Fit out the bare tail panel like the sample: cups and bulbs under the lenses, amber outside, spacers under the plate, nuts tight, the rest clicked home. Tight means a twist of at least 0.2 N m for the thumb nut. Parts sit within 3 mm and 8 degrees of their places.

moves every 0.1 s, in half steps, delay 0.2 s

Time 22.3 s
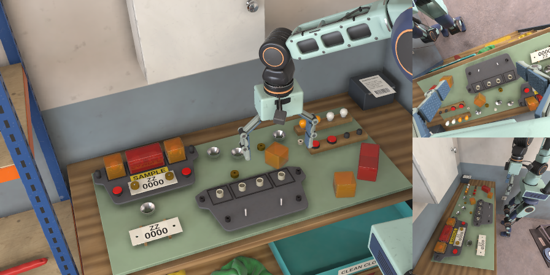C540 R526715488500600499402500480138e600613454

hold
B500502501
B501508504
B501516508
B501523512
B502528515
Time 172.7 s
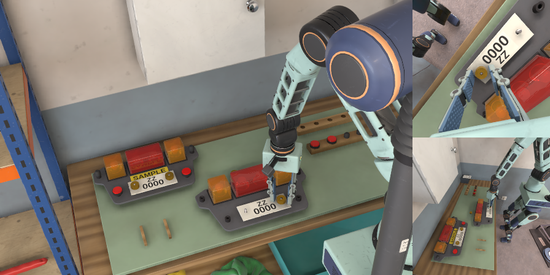C540 R531779513500600500400500508035e550631477

R502500499499384498500
R500500497499384498500
R500500500499386498500
R501500502499386498500
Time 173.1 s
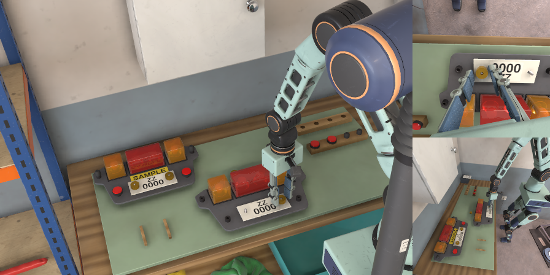C540 R531779513500600500432500427035e558631483

R500502500500384500500
R500502500500382500500e527504519
R502500499500384500500
R500500500499384498500
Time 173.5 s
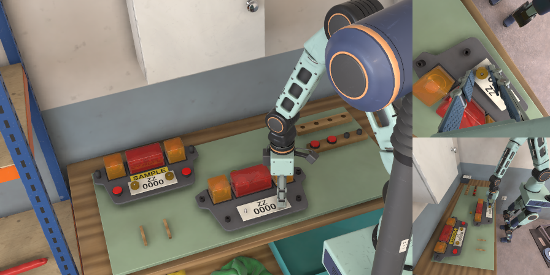C540 R531779513500600500512500401035e564632488

R502500499500384497500
R500502500500388500500
R500500500500406500500
R501500502500426500482
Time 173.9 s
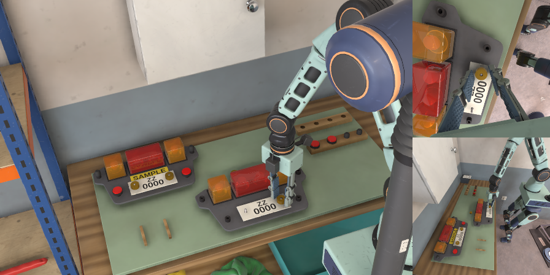C540 R531779513500600500590500456035e571634493

R500500500500460500500
R499500498500486500500
hold
hold
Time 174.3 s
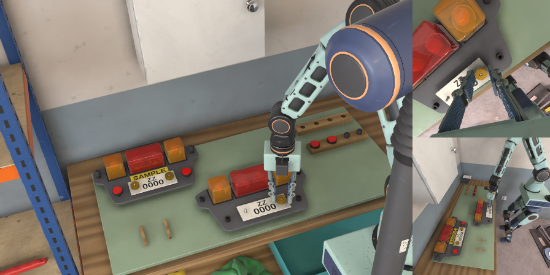C540 R531779513500600500599500490025e574635495

hold
R502500499500506500500
R502500499500530500490
R502500499500560500500
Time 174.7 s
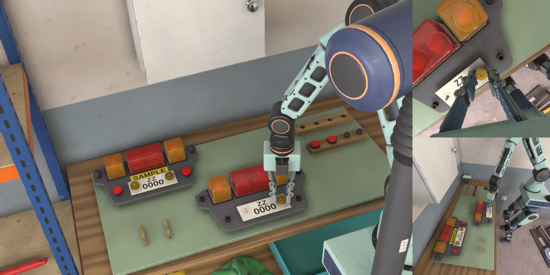C540 R531779513500600500599500489024e574635495

R502500499500590500500
R502500499498610501500
R502500499500616503500
R500500500501618502500
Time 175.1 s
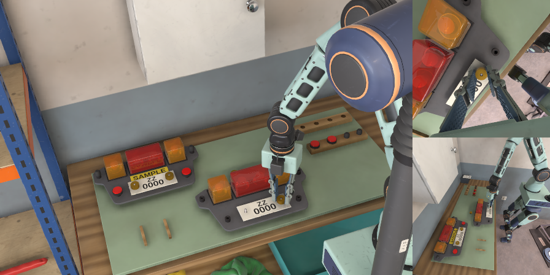C540 R531779513500600500581500442024e569633492

R500500500500616500500
R500500500500616500500
R498500501500618500500
R498500501501618502500
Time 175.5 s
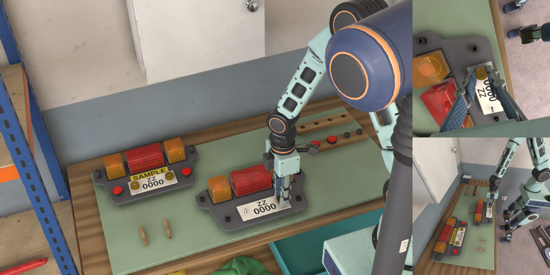C540 R531779513500600499496499400024e562632486

R498500501501616502500
R500498503500616500500
R500498503500616500500
R500498503501618502500
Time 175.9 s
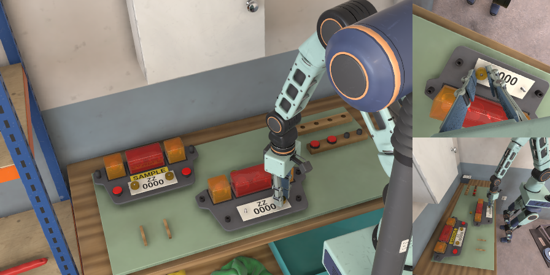C540 R531780512500600500427500432024e555631481

R500498503501618502500
R501498504501614502500
R501498504501614502500
R501498504501616502500
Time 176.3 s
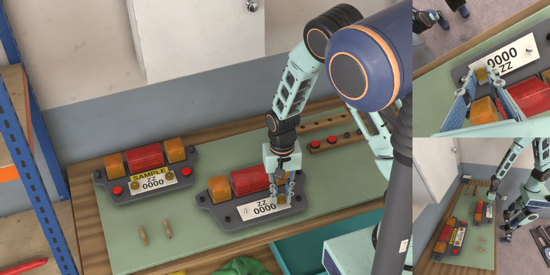C540 R531780512500600499401500514024e548632476

R501498504503616500500
R503498503503618500500
R503498503503616500500
R503498503503616500500
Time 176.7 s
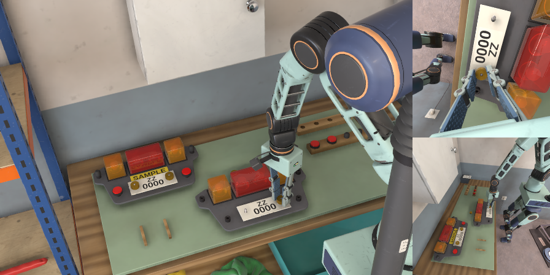C540 R531780513500600499458501591024e541634471

R501498502503616500500
R503498500503614500500
R503498500500616500500
R502498499500616500500
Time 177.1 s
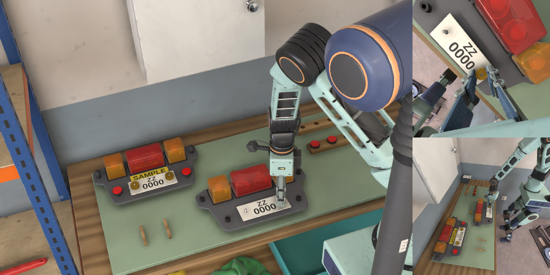C540 R531780513500600499533501594024e534636465

R502498499500616500500
R500498497500614500500
R500496497500596500500e467524471
R499496498500574500500
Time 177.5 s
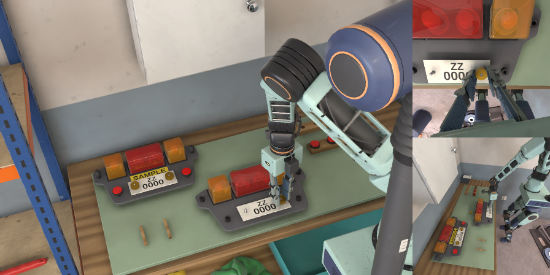C540 R531780513500600500594500534024e526641458

R499496498500542500500
hold
hold
R497496497500498500511
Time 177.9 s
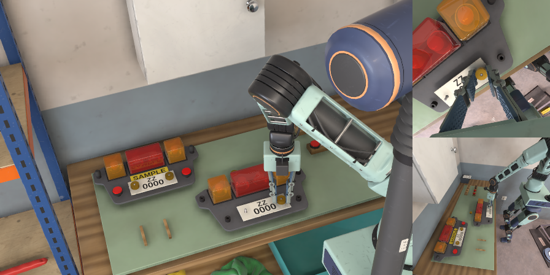C540 R531780513500600500599500489024e522644455

hold
R499498498
hold
R503502500500496500500
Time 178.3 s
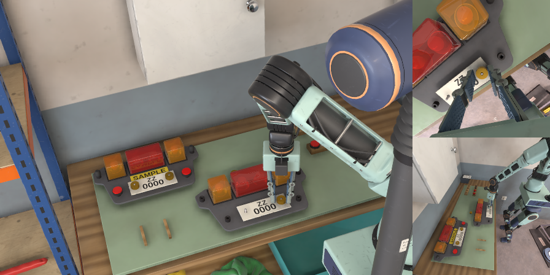C540 R531779513500600500599500489035e523644455

R502500499500470500500
R500500500500440500500
R501500502500414500500
R502500499499394498500
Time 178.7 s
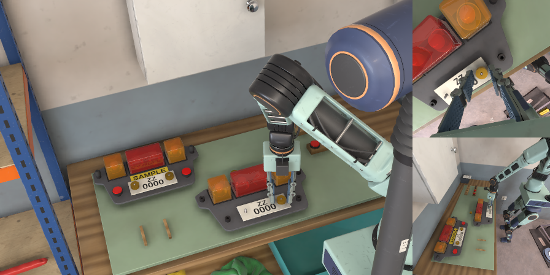C540 R531780513500600500599500512035e525642457

R502500499499386498500
R500500500500382500500
R501500502502382499500
R501500502502386499500
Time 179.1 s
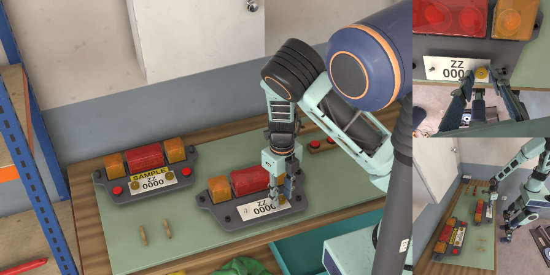C540 R531780513500600500556500583035e532637463

R500500500499386498500
R501500502499386498500
R500500500500384500500
R500500500500384500500
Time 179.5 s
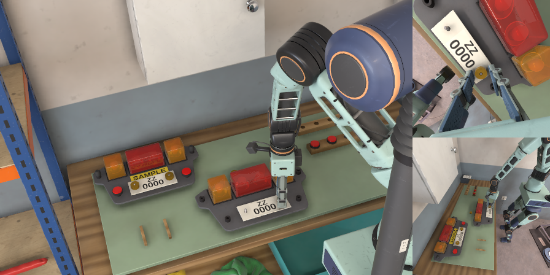C540 R531780513500600500484500599035e539634469

R500500500499384498500
R501500502499384498500
R500500500500382500500
R500500500500382500500
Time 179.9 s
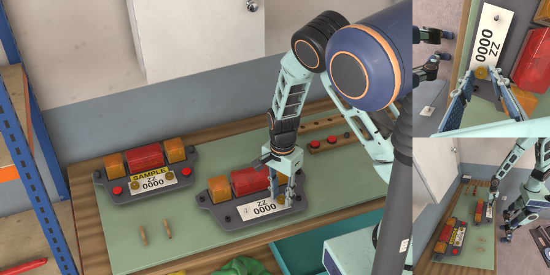C540 R531780513500600500414500550035e547632475

R500500500500382500500
R500500500499386498500
R500500500500384497500
R500500500502386499500
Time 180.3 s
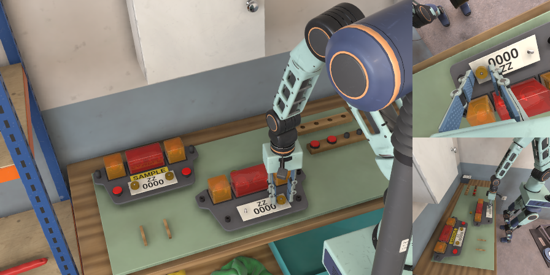C540 R531780513500600500407500464035e554631481

R502500499500386500500
R502500499499386498500
R500500500499386498500
R500500500499384498500
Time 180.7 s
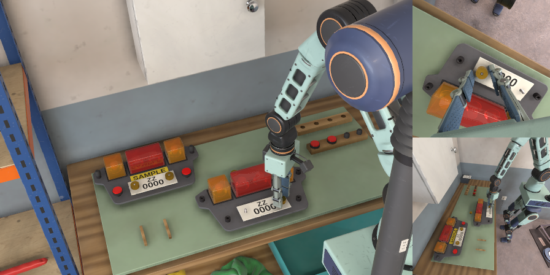C540 R531780513500600500469500405035e561631485

R501502502500386500500
R500502500500382500500
R502500499499382498500e528508521
R502500499499386498500
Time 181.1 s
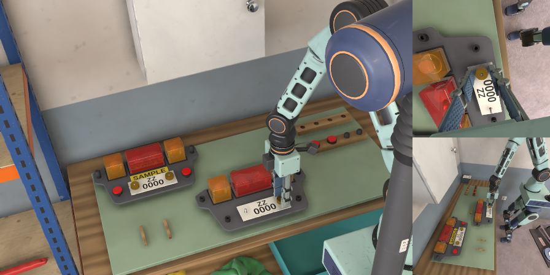C540 R531780513500600500562500422035e568633491

R500500500500402500500
R500500500500426500482
R500500500500458500500
hold
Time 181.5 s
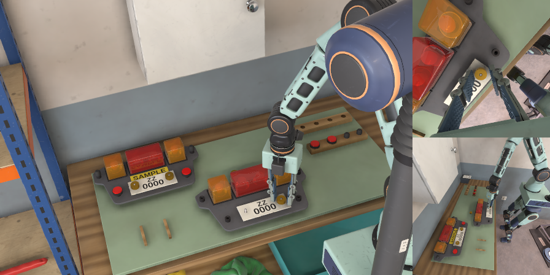C540 R531779513500600500599500483035e574635495

hold
hold
hold
R503500500500506500500
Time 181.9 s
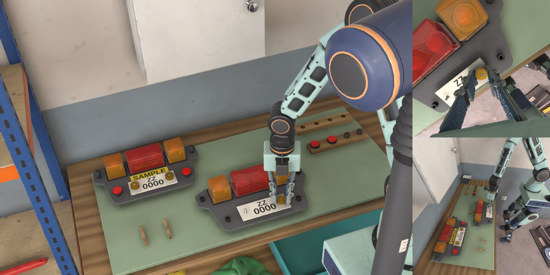C540 R531779513500600500599500490025e574635495

R503500500500530500500
R503500500500560500500
R503500500500590500500
R503500500500608500500
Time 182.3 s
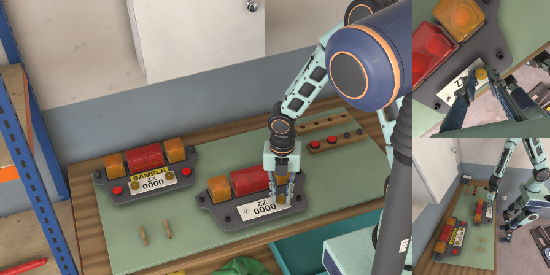C540 R531780513500600500597500475024e572634494

R502500499500616500500
R500500500500620500500
R500500500500618500500
R501500502501618502500
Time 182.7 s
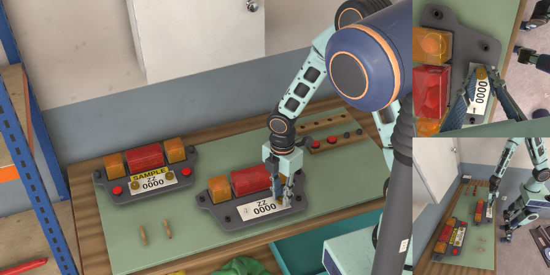C540 R531780513500600499549500413024e565632489

R501500502501616502500
R500500503500616500500
R500500503500616500500
R500500503500616500500
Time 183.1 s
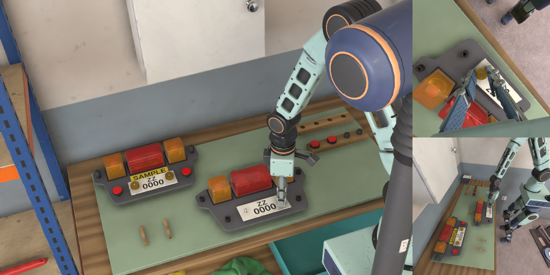C540 R531780513500600499453499412024e558631484

R500500503500616500500
R501498504501616502500
R501498504501616502500
R501498504501618502500
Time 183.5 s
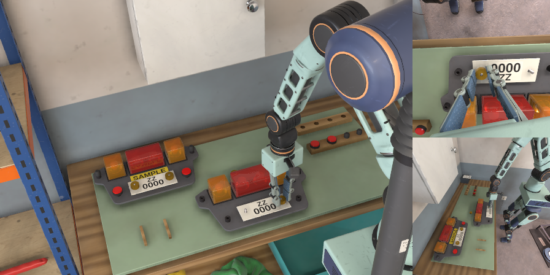C540 R531780512500600499405500470024e552631479

R501498504501618502500
R501498504503616500500
R501498504503618500500
R503498503501618502500
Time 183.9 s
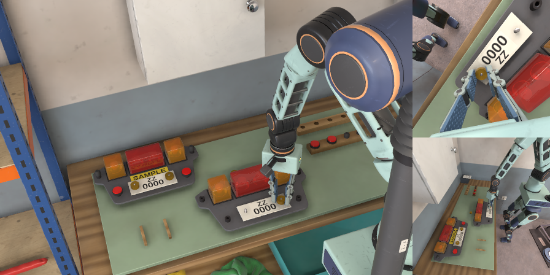C540 R531780513500600499422500563024e545633473

R503498503501616502500
R503498503502616499500
R503498503502616499500
R501498502500618500500
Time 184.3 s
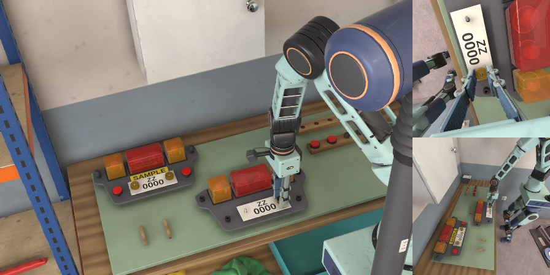C540 R531780513499600500500500600024e537635468

R503498500500616500500
R503498500500616500500
R502498499500616500500
R500498500500612500500
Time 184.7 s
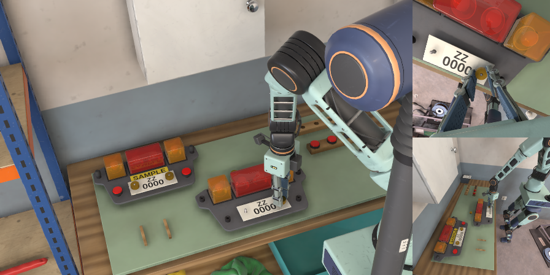C540 R531780513500600500578500563024e529639461

R500498500500596500500
R499498498500574500500
R499498498500542500500
R499498498500516500490
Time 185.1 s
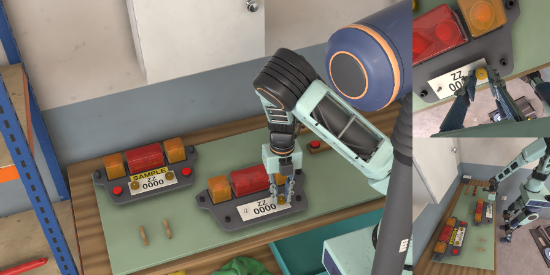C540 R531780513500600500600500502024e523643456

hold
hold
hold
hold
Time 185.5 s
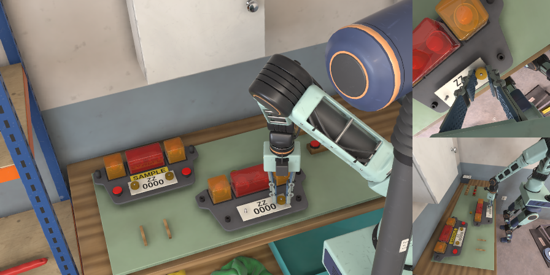C540 R531780513500600500599500490024e523644456

R499498498500510500500e485512486
R500498497500518500500e471528472
R500500497500522500500e453550458
R505502496499522498500e432586443
R505502496499522498500e415636423
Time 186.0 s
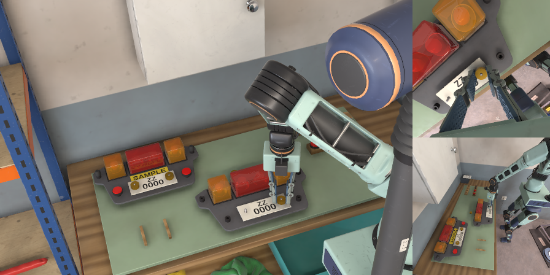C540 R531780513500600500598500480025e517650451

R499498498502516499500e431634430
R497498500e466578461
R497498500e492522488
Re500500497
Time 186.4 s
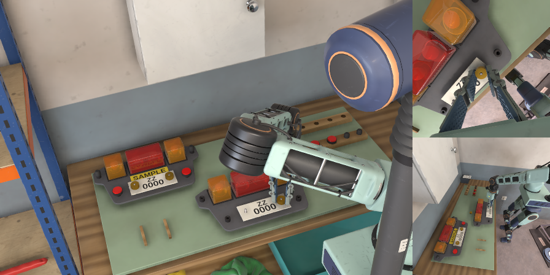C540 R531780513500600500595500469024e504672438

hold
R497498500500500500511
hold
hold
